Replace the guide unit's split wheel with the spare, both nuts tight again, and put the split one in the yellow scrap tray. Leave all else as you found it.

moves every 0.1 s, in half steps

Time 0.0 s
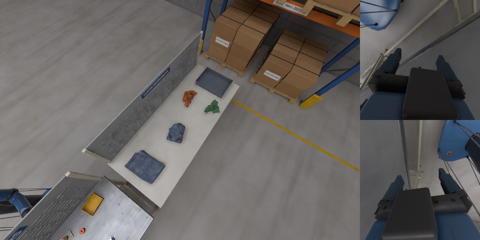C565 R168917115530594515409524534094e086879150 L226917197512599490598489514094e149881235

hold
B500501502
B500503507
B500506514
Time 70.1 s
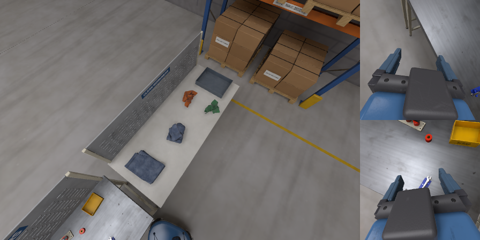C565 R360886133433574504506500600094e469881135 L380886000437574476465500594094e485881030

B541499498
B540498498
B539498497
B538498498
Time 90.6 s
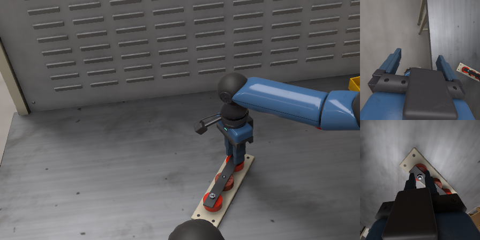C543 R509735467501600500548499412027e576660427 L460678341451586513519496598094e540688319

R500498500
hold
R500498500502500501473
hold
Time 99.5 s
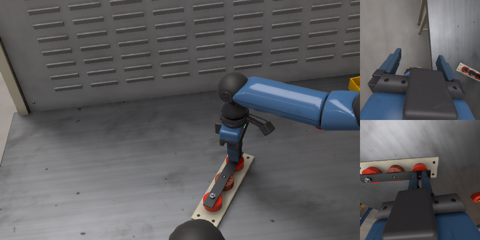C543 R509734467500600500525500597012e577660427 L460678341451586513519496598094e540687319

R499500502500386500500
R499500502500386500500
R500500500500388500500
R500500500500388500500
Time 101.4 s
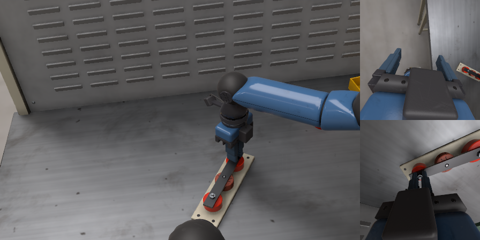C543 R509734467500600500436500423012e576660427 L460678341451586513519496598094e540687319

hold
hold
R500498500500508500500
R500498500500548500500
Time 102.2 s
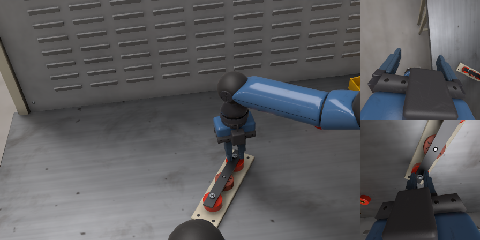C543 R509734467500600500400500493021e576660427 L460678341451586513519496598094e540687319

R501500498500614500500
R500500500501612498500
R500500500501612498500
R500500500500612500500
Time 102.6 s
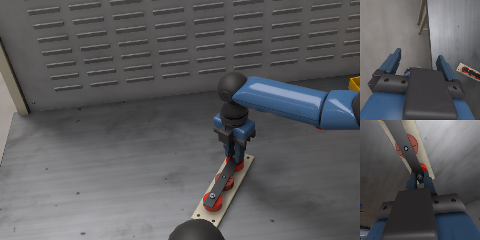C543 R509734467501600500431500572021e576660427 L460678341451586513519496598094e540687319

R500500500500612500500
R500498500500614500500
R500498500500614500500
R501500498500612500500
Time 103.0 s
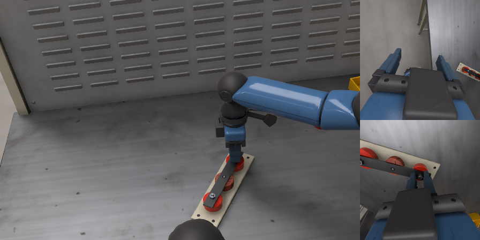C543 R509734467500600500511500599021e576660427 L460678341451586513519496598094e540687319

R501500498500612500500
R500500500500614500500
R500500500500614500500
R500498500500612500500
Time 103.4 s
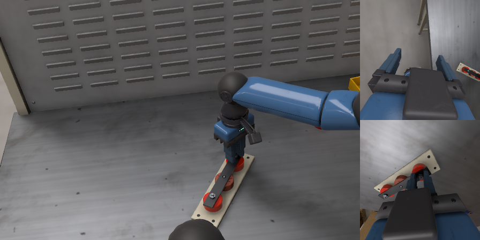C543 R509734467500600500583500556021e577660427 L460678341451586513519496598094e540687319

R500498500500612500500
R500500500500614500500
R501500498500614500500
R501498498500612500500
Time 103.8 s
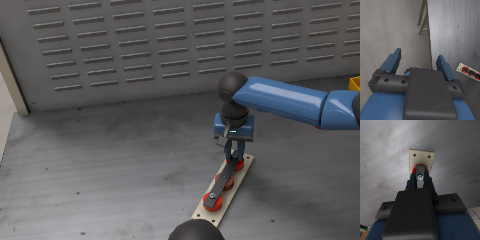C543 R509734467500600500596500472021e577661427 L460678341451586513519496598094e540687319

R500500500500612500500
R500500500500612500500
R500500500500604500479
R500500500500564500500
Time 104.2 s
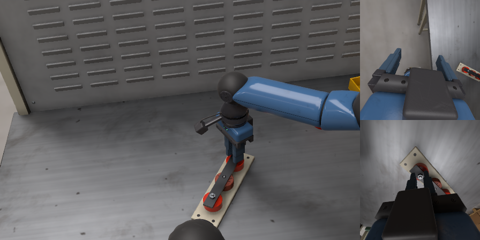C543 R509734467500600500543500410021e577661427 L460678341451586513519496598094e540687319

R500498500500522500500
hold
hold
R502500501
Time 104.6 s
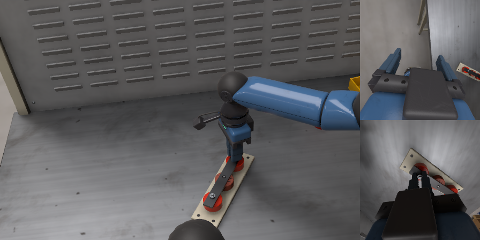C543 R509734467500600499534500406012e577661427 L460678341451586513519496598094e540687319

R502500501500492500500
R502500501500452500500
R502500501500408500500
R502500501500390500500
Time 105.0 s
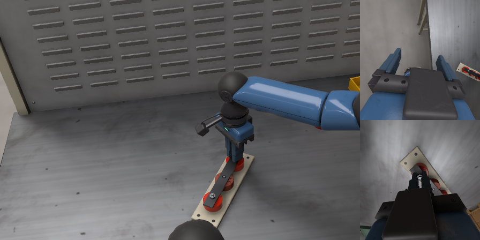C543 R509734467500600499566499425012e577661427 L460678341451586513519496598094e540687319

R502500501500388500500
R502500501500388500500
R502500501500388500500
R500500503502388501500
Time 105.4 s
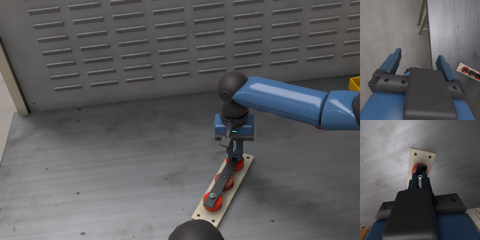C543 R509734467500600499600500501012e577661427 L460678341451586513519496598094e540687319

R500500503502386501500
R499500502500386500500
R499500502500388500500
R499500502500388500500
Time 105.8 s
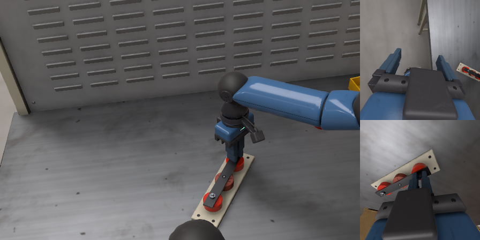C543 R509734467500600499563500577012e577660427 L460678341451586513519496598094e540687319

R499500502500386500500
R499500502500386500500
R499500502502388501500
R500500500502388501500
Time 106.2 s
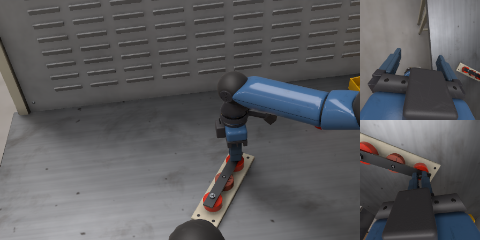C543 R509734467500600500481500598012e577661427 L460678341451586513519496598094e540688319

R500500500500386500500
R500500500500386500500
R500500500500388500500
R500500500500388500500
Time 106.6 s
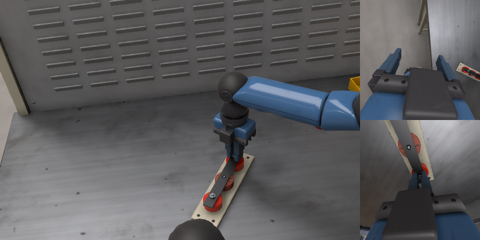C543 R509734467500600500413500549012e577661427 L460678341451586513519496598094e540687319

R500500500500386500500
R500500500500386500500
R500500500500388500500
R500500500500388500500
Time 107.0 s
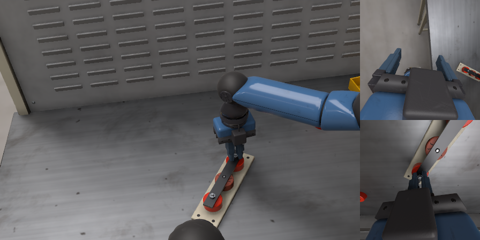C543 R509734467500600500406500465012e577661427 L460678341451586513519496598094e540687319

R500500500500394500500
R500500500500436500500
R500500500500478500500
hold
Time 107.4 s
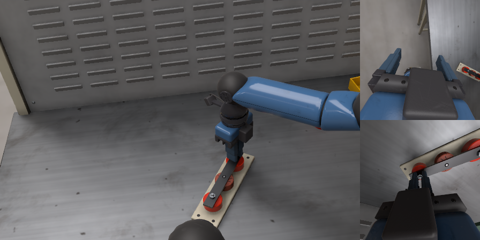C543 R509734467500600500436501423012e577661427 L460678341451586513519496598094e540687319

hold
R500500500500502500510
R500500500500502500509
hold
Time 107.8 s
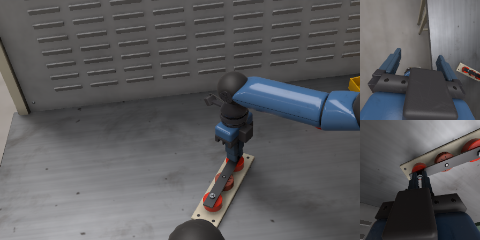C543 R509734467500600500435501424019e577661427 L460678341451586513519496598094e540687319

hold
R501500498500508500500
R501500498500548500500
R500498500500590500500
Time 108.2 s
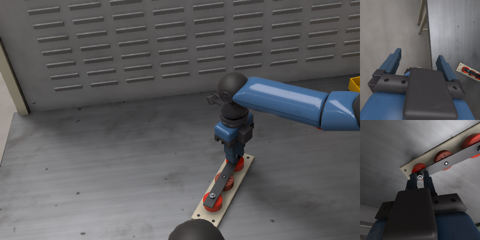C543 R509734467500600500424501435021e577661427 L460678341451586513519496598094e540687319

R500498500500608500500
R502500501500612500500
R502500501500614500500
R500498500500614500500
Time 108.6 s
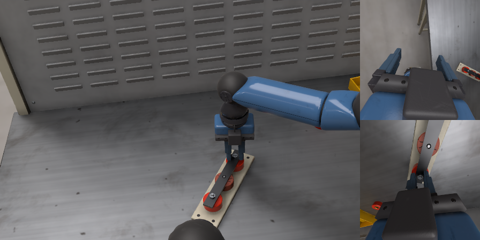C543 R509734467501600500401501515021e577660427 L460678341451586513519496598094e540687319

R500498500500612500500
R500500500500612500500
R500500500500614500500
R501500498500614500500
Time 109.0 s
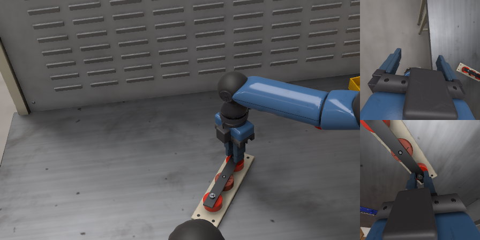C543 R509734467500600500448501585021e576660427 L460678341451586513519496598094e540687319

R501498498500612500500
R500500500500612500500
R500500500500612500500
R500500500500612500500
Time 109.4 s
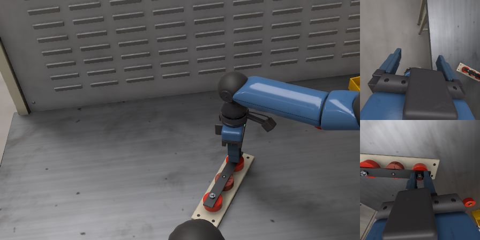C543 R509734467500600500532500595021e577661427 L460678341451586513519496598094e540687319

R500500500500614500500
R500498500500614500500
R501498498500612500500
R501500498500612500500
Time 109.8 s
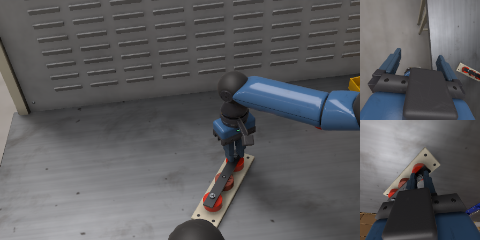C543 R509734467500600500593500537021e577661427 L460678341451586513519496598094e540687319

R500500500500612500500
R500498500500614500500
R500500500500614500500
R500500500500612500500
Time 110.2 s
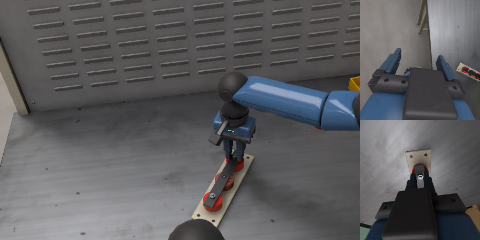C543 R509734467500600500588500452021e577661427 L460678341451586513519496598094e540687319

R500498500500612500500
R500498500500606500479
R500500500500564500500
R500500500500522500500
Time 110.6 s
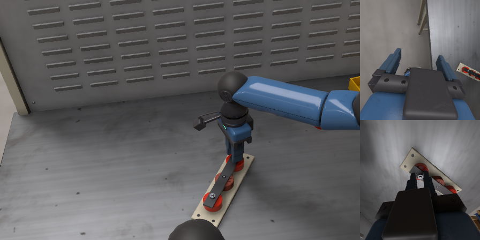C543 R509734467500600500535500407021e576660427 L460678341451586513519496598094e540687319

hold
hold
hold
R502498501500490500500
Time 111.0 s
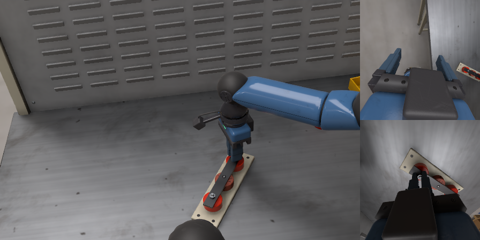C543 R509734467500600500534500406012e576660427 L460678341451586513519496598094e540687319

R502498501500450500500
R500498500500410500500
R500498500500392500500
R500498500500388500500
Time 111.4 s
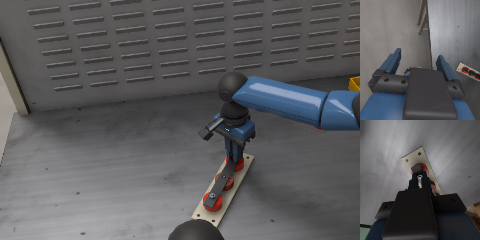C543 R509734467500600500580500440012e577661427 L460678341451586513519496598094e540687319

R500498500500386500500
R500498500500386500500
R500498500500386500500
R500498500500388500500
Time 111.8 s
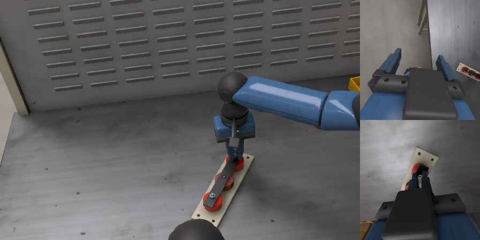C543 R509734467501600500597500523012e577661427 L460678341451586513519496598094e540687319

R500498500500388500500
R500498500500388500500
R500498500500386500500
R500498500500386500500
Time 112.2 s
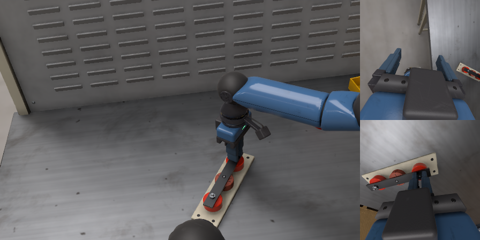C543 R509734467500600500545500589012e577661427 L460678341451586513519496598094e540687319

R500498500500388500500
R500498500500388500500
R500498500500386500500
R500498500500386500500
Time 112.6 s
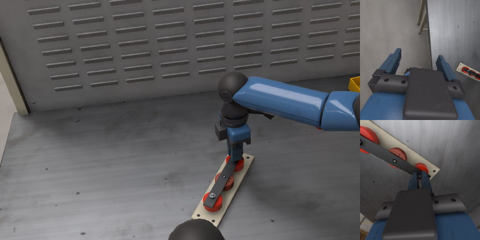C543 R509734467500600500460500592012e577661427 L460678341451586513519496598094e540687319

R500498500500388500500
R500498500498388499500
R500498500498388499500
R500498500500386500500
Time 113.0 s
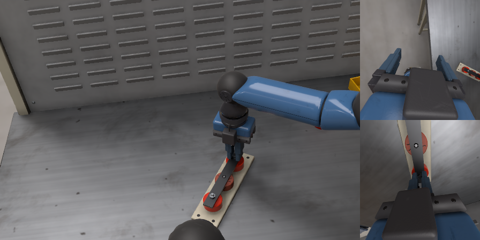C543 R509734467501600500404501529012e576660427 L460678341451586513519496598094e540687319

R500498500500386500500
R500498500499388502500
R500498500499388502500
R500498500500396500500
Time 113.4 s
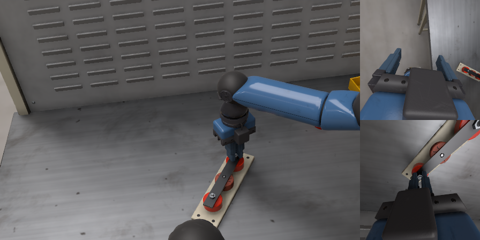C543 R509734467500600500416500445012e577661427 L460678341451586513519496598094e540687319

R500498500500436500500
R500500500500478500500
hold
hold
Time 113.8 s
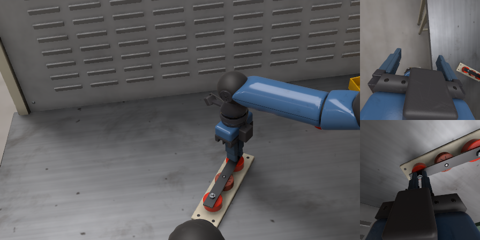C543 R509734467500600500436500423012e576660427 L460678341451586513519496598094e540687319

R500500500500500500510
R500500500500500500509
hold
hold
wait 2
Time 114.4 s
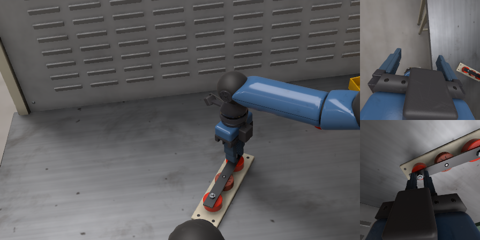C543 R509734467500600500436500423021e576660427 L460678341451586513519496598094e540688319

R501498498500508500500
R501498498500548500500
R500500500500592500500
R502500501500610500500
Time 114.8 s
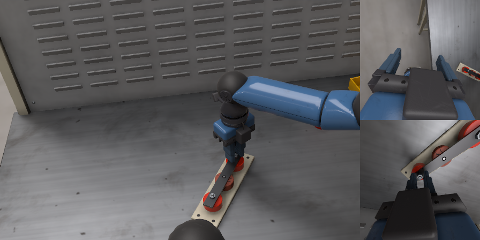C543 R509734467500600500412500452021e576660427 L460678341451586513519496598094e540687319

R502498501500612500500
R500500500500612500500
R500500500501612498500
R501498498501614498500
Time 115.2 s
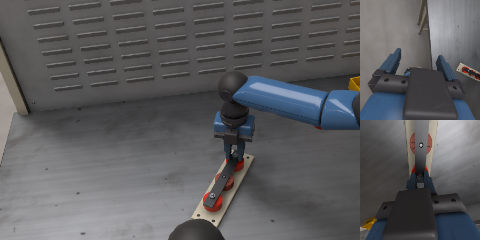C543 R509734467500600500407500536021e576660427 L460678341451586513519496598094e540687319

R501498498500614500500
R500500500500612500500
R500500500500612500500
R500500500500612500500
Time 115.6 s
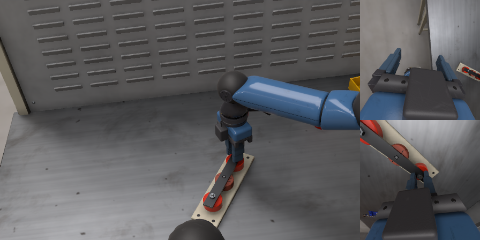C543 R509733467500600500467500594021e577661427 L460678341451586513519496598094e540687319

R500500500500614500500
R500498500500614500500
R500498500500612500500
R501500498500612500500
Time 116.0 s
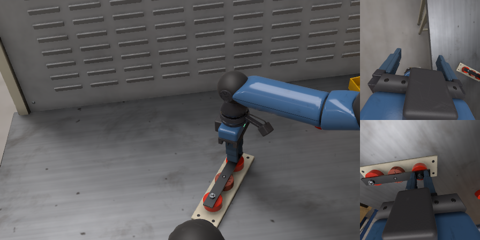C543 R509733467500600500551500586021e577661427 L460678341451586513519496598094e540687319

R501500498500614500500
R500500500500612500500
R500500500500612500500
R500498500500614500500
